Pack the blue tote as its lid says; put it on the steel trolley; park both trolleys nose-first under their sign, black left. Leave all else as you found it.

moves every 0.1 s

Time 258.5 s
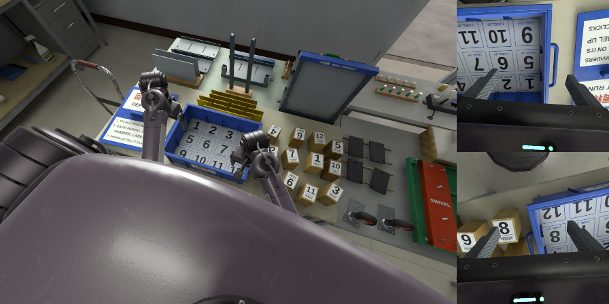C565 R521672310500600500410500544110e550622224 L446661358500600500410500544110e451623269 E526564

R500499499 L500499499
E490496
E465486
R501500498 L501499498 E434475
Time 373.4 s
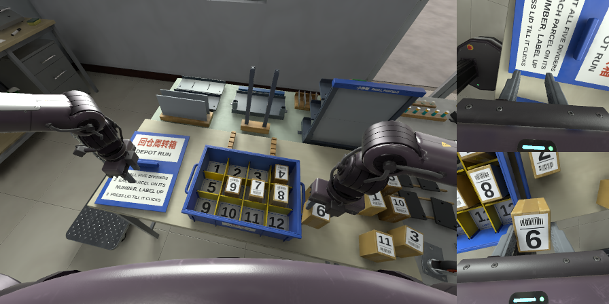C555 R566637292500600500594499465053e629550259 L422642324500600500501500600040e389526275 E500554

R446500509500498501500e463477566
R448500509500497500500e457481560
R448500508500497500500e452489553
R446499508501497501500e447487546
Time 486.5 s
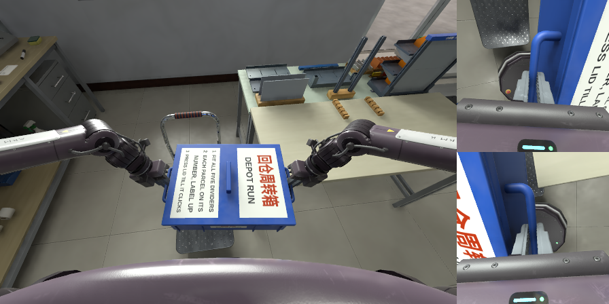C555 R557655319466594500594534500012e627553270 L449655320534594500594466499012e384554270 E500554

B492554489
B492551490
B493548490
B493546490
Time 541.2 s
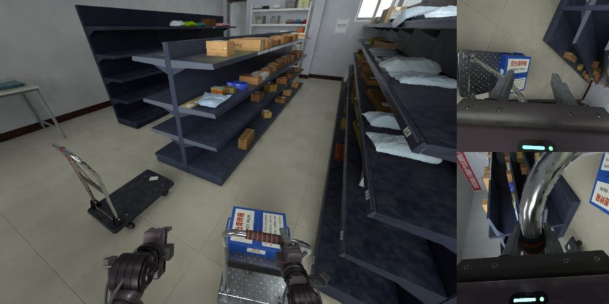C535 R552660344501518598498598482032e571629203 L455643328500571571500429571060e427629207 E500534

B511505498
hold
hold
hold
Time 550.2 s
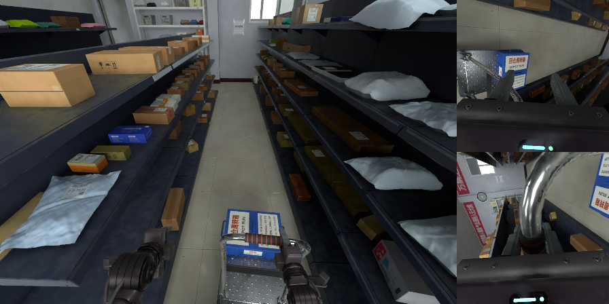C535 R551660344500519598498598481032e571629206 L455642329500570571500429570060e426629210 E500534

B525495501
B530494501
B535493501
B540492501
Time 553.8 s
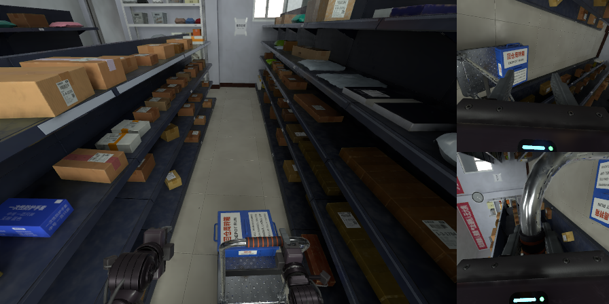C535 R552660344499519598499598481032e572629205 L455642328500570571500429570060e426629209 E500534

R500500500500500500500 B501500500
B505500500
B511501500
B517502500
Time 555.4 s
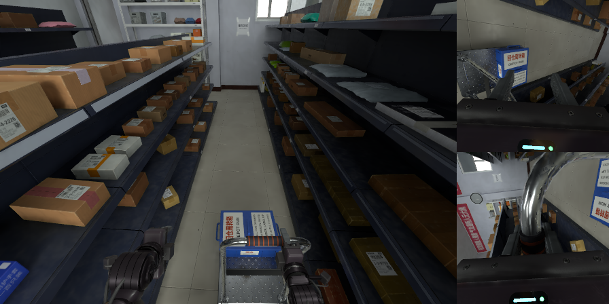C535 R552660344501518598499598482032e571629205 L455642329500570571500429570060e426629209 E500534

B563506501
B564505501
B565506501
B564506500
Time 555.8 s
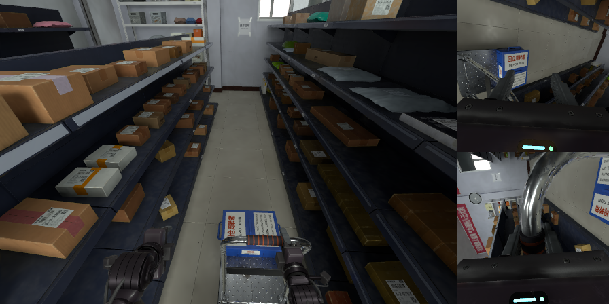C535 R552660344500519598499598481032e571629205 L455643329500570571500429570060e426629209 E500534

B563506500
B562505501
B560505501
B557505500
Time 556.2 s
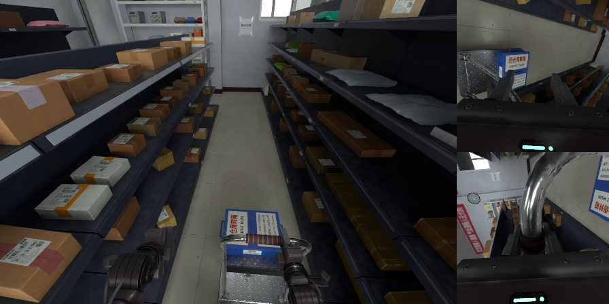C535 R552660344500519598499598481032e571629205 L455643328500571571500429571060e426629208 E500534

B555505500
B552505500
B548504501
B544504501
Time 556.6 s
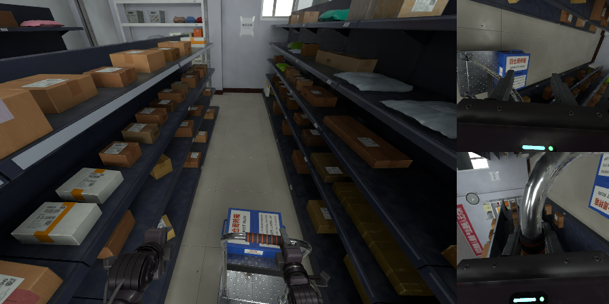C535 R552660344500519598498598481032e571629204 L455643328500571571500429571060e426629208 E500534

B540504500
B536503500
B531503500
B526502500
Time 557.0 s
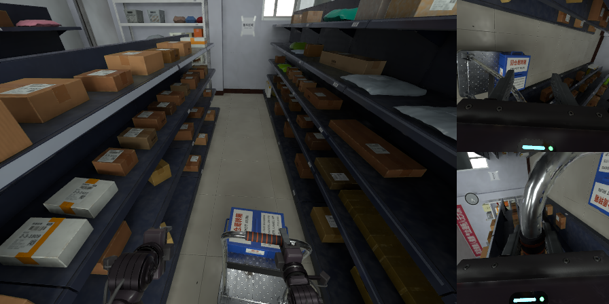C535 R551660344500519598498598481032e571629204 L455643328500571571500429571060e426629208 E500534

B520502500
B515501500
B509501500
hold
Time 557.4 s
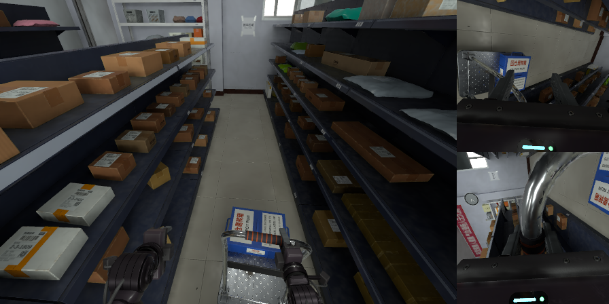C535 R551660344500519598497598481032e571629204 L455643328500571571500429571060e426629208 E500534

hold
hold
hold
hold
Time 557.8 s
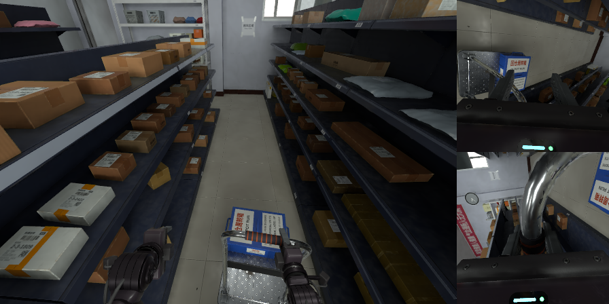C535 R551660344500519598498598481032e571629205 L455642328500570571500429570060e426629209 E500534

hold
hold
hold
R500499499500500500500 B501500500
B504499500
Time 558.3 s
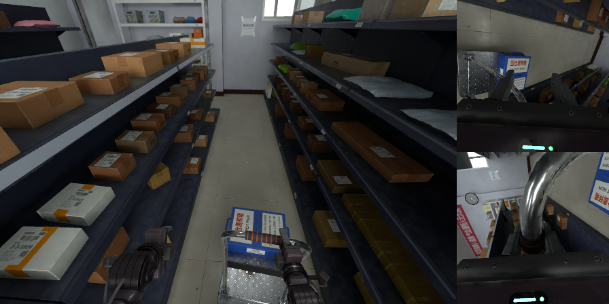C535 R551660344500519598497598481032e571629205 L455643328500570571500429570060e426629209 E500534

B510498500
R501499501 B516497500
B521496500
B527495500
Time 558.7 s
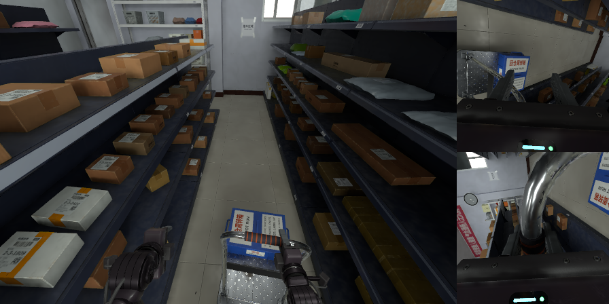C535 R551660344500520598497598480032e571629205 L455642329500570571500429570060e426629210 E500534

B532494500
B536492499
B540491499
B544491499
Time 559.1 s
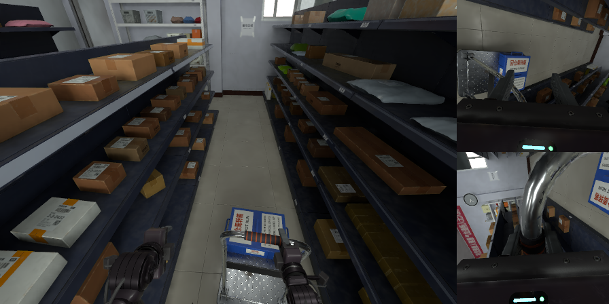C535 R551660344500520598497598480032e571629205 L455643329500570571500429570060e426629209 E500534

B548491499
B551490499
B555489499
B558488499
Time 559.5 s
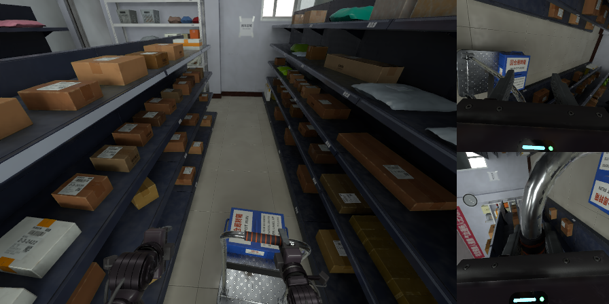C535 R551660344499519598497598481032e572629205 L455643329500570571500429570060e426629209 E500534

B560488499
B561488499
B562487499
B563487499
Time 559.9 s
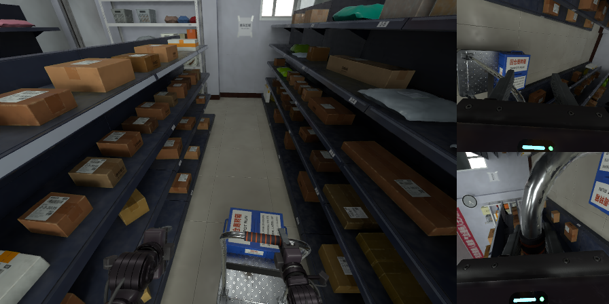C535 R551660344499519598498598481032e572629205 L455643329500570571500429570060e426629209 E500534

B564487499
B565487499
B564487499
B562487499
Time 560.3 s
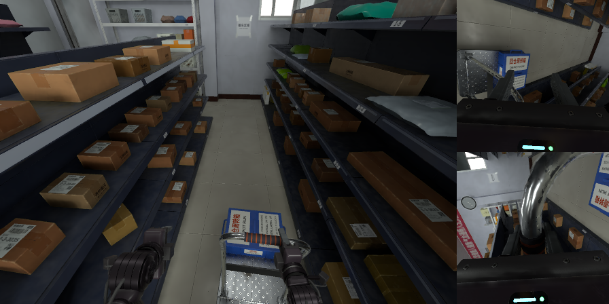C535 R551660344499519598498598481032e572629205 L455643328500570571500429570060e426629209 E500534

B561488499
B559488499
B557489499
B553489500
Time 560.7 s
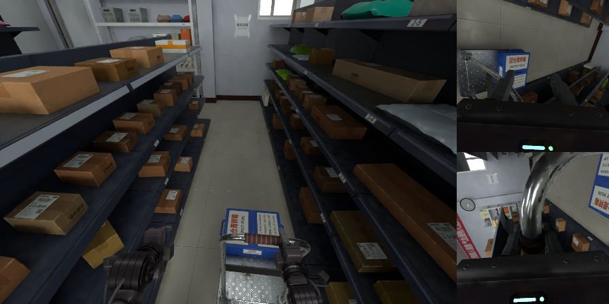C535 R551660344499519598498598481032e572629204 L455643328500571571500429571060e426629208 E500534

B551490500
B547490499
B543491499
B539492499
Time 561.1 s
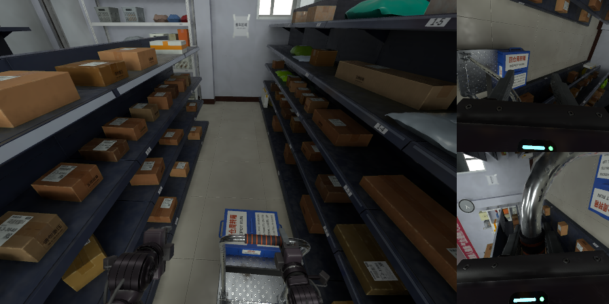C535 R551660344499520598498598480032e572629204 L455643328500571571500429571060e426629208 E500534

B534494500
B529494500
B525495500
B520496499
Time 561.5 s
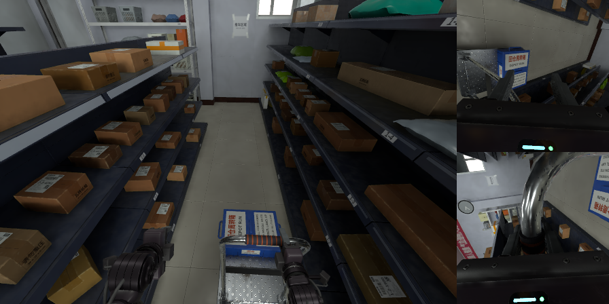C535 R551660344499520598498598480032e572629204 L455643328500571571500429571060e426629208 E500534

B514497499
B508498500
hold
hold
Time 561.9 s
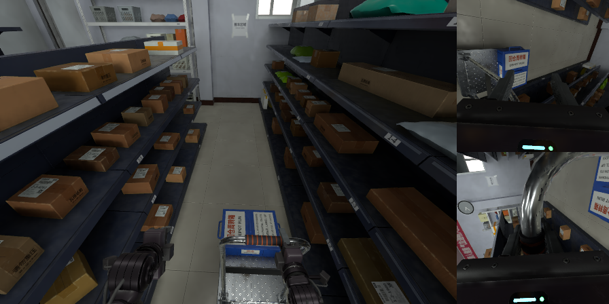C535 R551660344499519598498598481032e572629204 L455643328500571571500429571060e426628208 E500534

hold
hold
hold
hold
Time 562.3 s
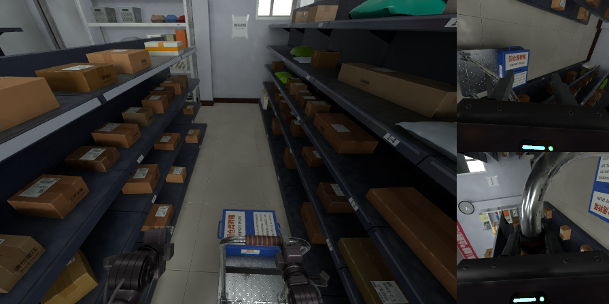C535 R551660344499519598498598481032e571629205 L455643328500570571500429570060e426629209 E500534

hold
hold
R500499499500500500500 B501500500
B505500500
B511500500
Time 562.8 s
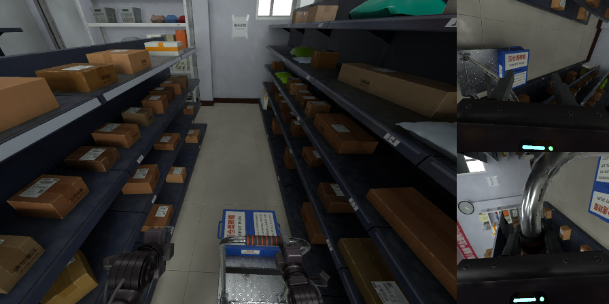C535 R551660344499519598498598480032e571629205 L455642329500570571500429570060e426629209 E500534

B517499500
B523499501
B529499501
B534499501
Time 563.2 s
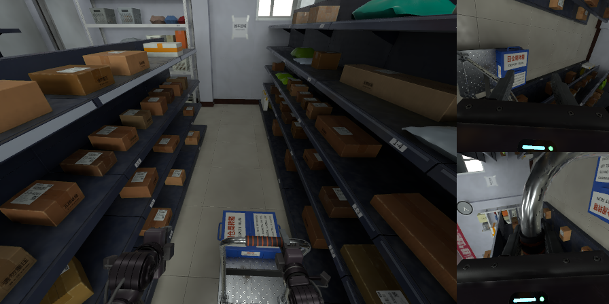C535 R551660344499520598499598480032e572629205 L455642329500570571500429570060e426629210 E500534

B538499501
B542499501
B546498501
B550498501
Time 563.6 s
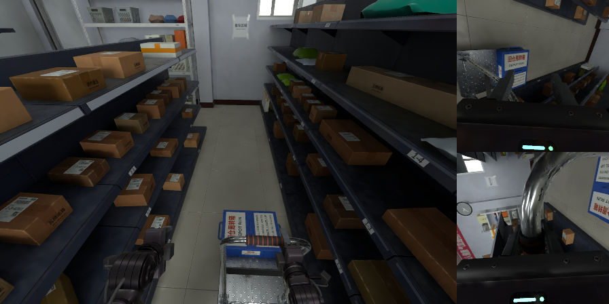C535 R552660344500520598498598480032e572629205 L455642329500570571500429570060e426629209 E500534

B553498501
B556498501
B559498501
B561498501
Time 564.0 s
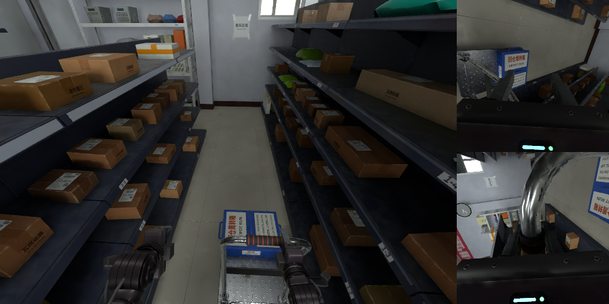C535 R552660344500520598498598480032e571629205 L455642329500570571500429570060e426629209 E500534

B563498501
B564497501
B564497501
B563498501
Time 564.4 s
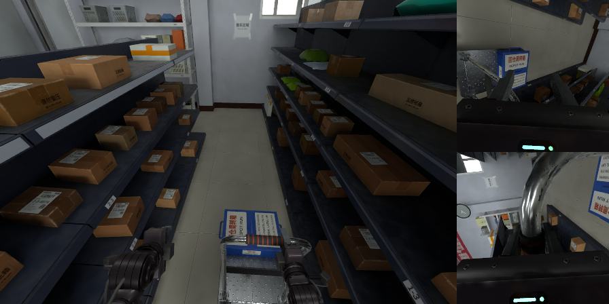C535 R552660344500520598498598480032e571629205 L455643328500571571500429571060e426629209 E500534

B563498501
B562498501
B560498501
B558498501
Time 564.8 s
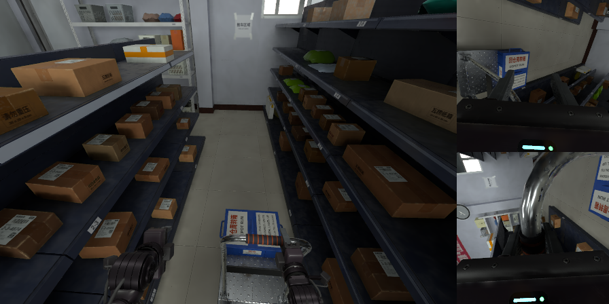C535 R552660344501519598498598481032e571629204 L455643328500571571500429571060e426629208 E500534

B556498501
B553498501
B548498501
B544498501
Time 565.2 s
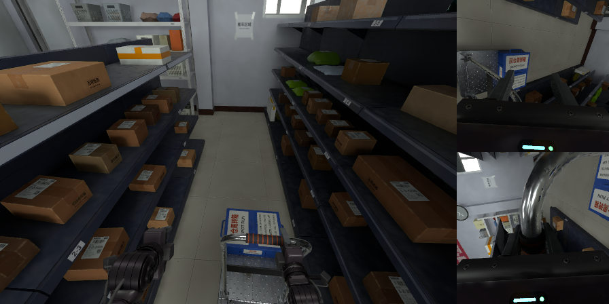C535 R552660344501519598498598481032e571629204 L455643328500571571500429571060e426629208 E500534

B541498500
B536499500
B531499501
B526499501
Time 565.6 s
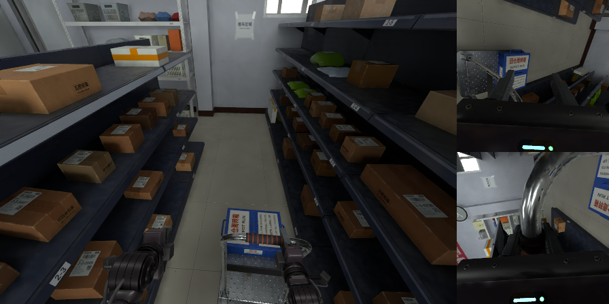C535 R552660344501519598498598481032e571629204 L455643328500571571500429571060e425629208 E500534

B520499500
B514500500
B509500500
hold
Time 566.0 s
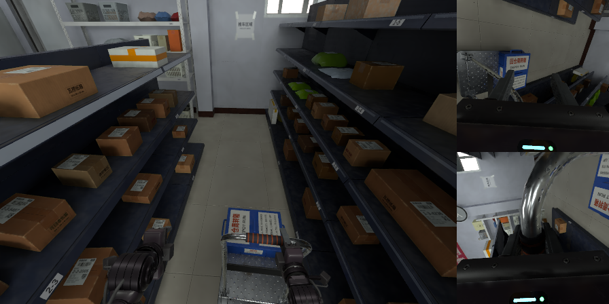C535 R552660344500519598498598481032e571629204 L455643328500571571500429571060e425628208 E500534

hold
hold
R500499499500500500500 B502500500
B506500500
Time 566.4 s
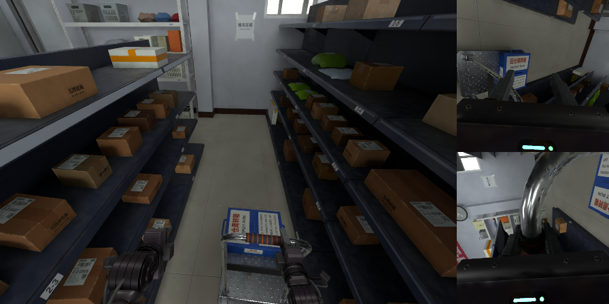C535 R552660344500519598498598481032e571629205 L455642328500570571500429570060e426629209 E500534

B511499500
B517498500
B522498500
B527497499
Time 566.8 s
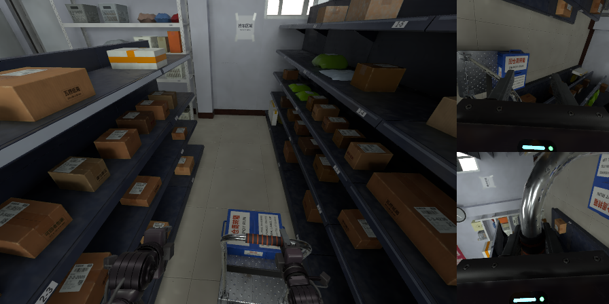C535 R552660344501520598498598480032e571629205 L455642329500570571500429570060e426629210 E500534

B532497499
B537496499
B542496500
B545496500
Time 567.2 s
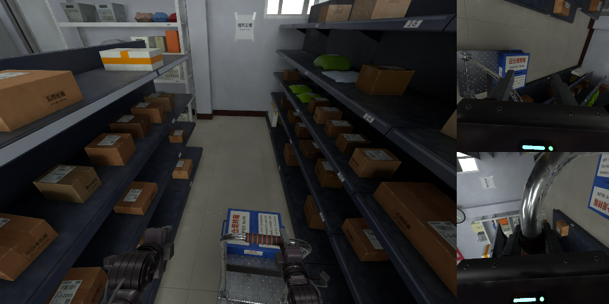C535 R552660344501520598498598480032e571629205 L455642329500570571500429570060e426629209 E500534

B549495499
B552495499
B555495500
B558494500
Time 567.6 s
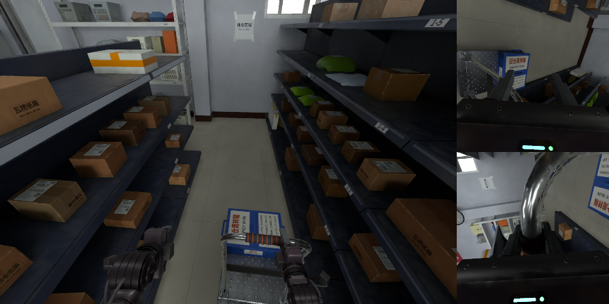C535 R552660344501520598498598480032e571629205 L455643329500570571500429570060e426629209 E500534

B561494499
B562494499
B563494499
B563494499
